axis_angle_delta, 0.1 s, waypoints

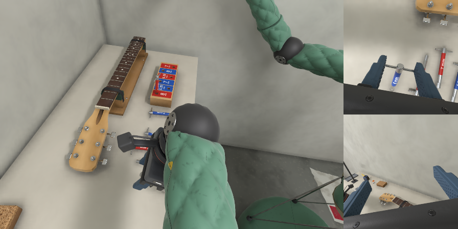R 879 210 459, 6 100 -7, 100 -6 -1, 110. L 503 582 95, 30 30 -90, 71 -70 0, 50. Camera 323 673 527, 50 -45 -74, -61 -79 8

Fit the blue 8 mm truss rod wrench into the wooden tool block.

right position: 0.0 0.0 0.0; rotation: 0.71 -0.70 -0.05 0.1
left position: 0.0 0.0 0.0; rotation: 0.61 -0.79 0.04 0.5; gripper: 4.0
